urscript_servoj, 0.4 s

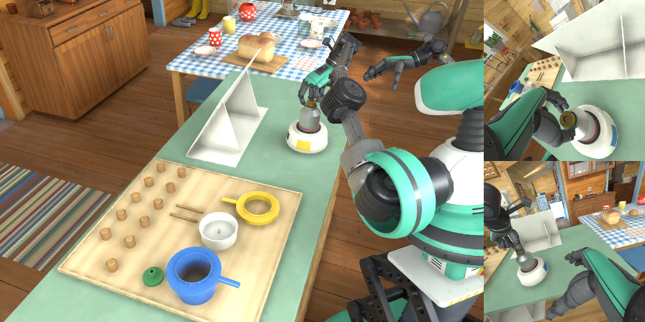R joints 76 40 -30 67 -78 80 -172, 636 -200 202, -27 71 -65, 92 39 4, 96, tips 15 -12 123, 21 106 124, 4 106 125, -13 107 122, -28 104 102. L joints 120 -6 -109 35 86 -115 124, 636 80 182, 0 0 -100, 3 -100 0, 39, tips 16 -19 125, 23 -74 126, 7 -74 125, -10 -40 66, -21 -39 59. Torso joints 165. Base. Camera -385 715 858, 73 -27 -63, -35 -94 0
servoj([1.3214, 0.7054, -0.5313, 1.1703, -1.3664, 1.4010, -3.0054]) # right
rq_move(0) # right
set_thumb([0.015, -0.012, 0.123]) # right
set_index([0.021, 0.106, 0.124]) # right
set_middle([0.004, 0.106, 0.125]) # right
set_ring([-0.013, 0.107, 0.122]) # right
set_little([-0.028, 0.104, 0.102]) # right
servoj([2.0984, -0.1119, -1.9040, 0.6107, 1.5064, -2.0115, 2.1564]) # left
rq_move(150) # left
set_thumb([0.016, -0.019, 0.125]) # left
set_index([0.023, -0.074, 0.126]) # left
set_middle([0.007, -0.074, 0.125]) # left
set_ring([-0.010, -0.040, 0.066]) # left
set_little([-0.021, -0.039, 0.059]) # left
set_torso([0.165])
set_base([0.000, 0.000, 0.0000])

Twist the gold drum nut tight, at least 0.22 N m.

servoj([1.3207, 0.7050, -0.5319, 1.1709, -1.3670, 1.4006, -3.0044]) # right
servoj([2.1146, -0.0630, -1.8959, 0.7123, 1.4978, -1.9827, 2.1427]) # left
rq_move(221) # left
set_thumb([0.015, -0.026, 0.125]) # left
set_index([0.023, -0.066, 0.126]) # left
set_middle([0.007, -0.067, 0.125]) # left
set_little([-0.022, -0.039, 0.060]) # left
set_base([0.000, 0.000, -0.0003])
